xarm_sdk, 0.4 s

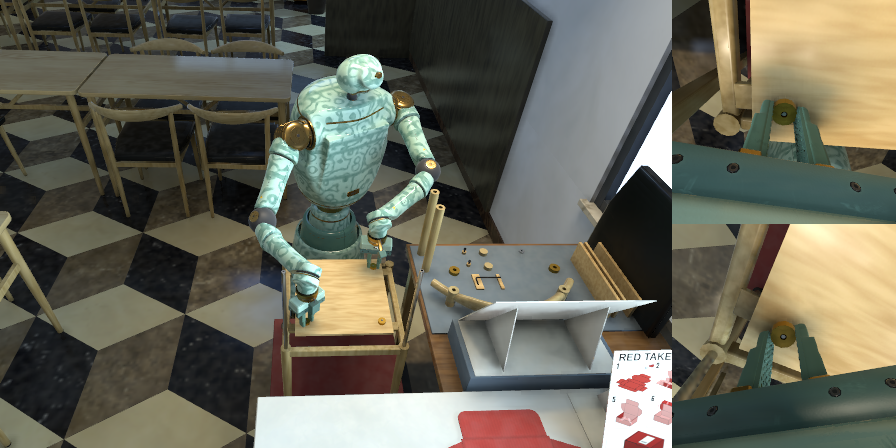R 533 -447 747, 1 -1 -100, -15 99 -1, 25. L 443 -104 745, 1 0 -100, -63 -78 -1, 23. Base. Camera 1354 -957 1976, -62 45 -65, 56 83 5
right.set_servo_cartesian([532.9, -446.7, 746.5, -179.5, 0.4, -171.3])
right.set_gripper_position(190)
left.set_servo_cartesian([442.9, -103.9, 745.4, -179.7, -0.2, -38.9])
left.set_gripper_position(179)
base.move(0.0, 0.0, 0.0)

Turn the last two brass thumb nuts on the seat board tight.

right.set_servo_cartesian([530.7, -446.5, 745.8, -179.9, 0.2, -221.0])
right.set_gripper_position(0)
left.set_servo_cartesian([443.3, -104.6, 745.3, -179.8, 0.0, -80.2])
left.set_gripper_position(0)
